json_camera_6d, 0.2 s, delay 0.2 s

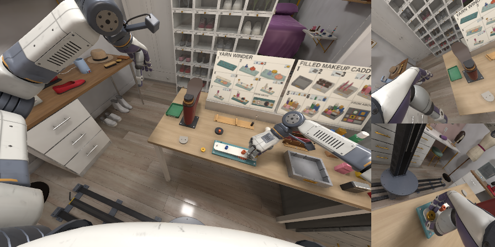R 348 156 617, 0 67 74, -95 23 -21, 28, tips 15 25 125, 24 68 126, 6 69 125, -10 40 66, -21 39 59. L -154 -183 468, 0 67 74, -7 74 -67, 96, tips 15 12 123, 21 -106 124, 4 -106 125, -13 -107 122, -28 -104 102. Base. Camera 611, 0 -67 -74
{"right": {"position": [0.348, 0.156, 0.617], "rotation": [0.307, 0.708, -0.636, -0.952, 0.228, -0.205], "gripper": 0.028, "thumb": [0.015, 0.025, 0.125], "index": [0.024, 0.068, 0.126], "middle": [0.006, 0.069, 0.125], "ring": [-0.010, 0.040, 0.066], "little": [-0.021, 0.039, 0.059]}, "left": {"position": [-0.154, -0.183, 0.468], "rotation": [0.998, 0.052, -0.048, -0.071, 0.742, -0.667], "gripper": 0.096, "thumb": [0.015, 0.012, 0.123], "index": [0.021, -0.106, 0.124], "middle": [0.004, -0.106, 0.125], "ring": [-0.013, -0.107, 0.122], "little": [-0.028, -0.104, 0.102]}, "base": [0.000, 0.000, 0.000]}

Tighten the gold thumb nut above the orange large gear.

{"right": {"position": [0.348, 0.155, 0.617], "rotation": [0.305, 0.708, -0.636, -0.952, 0.227, -0.204], "gripper": 0.005, "thumb": [0.015, 0.029, 0.125], "index": [0.024, 0.058, 0.126], "middle": [0.006, 0.060, 0.125], "ring": [-0.010, 0.040, 0.066], "little": [-0.022, 0.039, 0.059]}, "left": {"position": [-0.154, -0.183, 0.468], "rotation": [0.998, 0.052, -0.047, -0.070, 0.742, -0.667], "gripper": 0.096, "thumb": [0.015, 0.012, 0.123], "index": [0.021, -0.106, 0.124], "middle": [0.004, -0.106, 0.125], "ring": [-0.013, -0.107, 0.122], "little": [-0.028, -0.104, 0.102]}, "base": [0.000, 0.000, 0.000]}
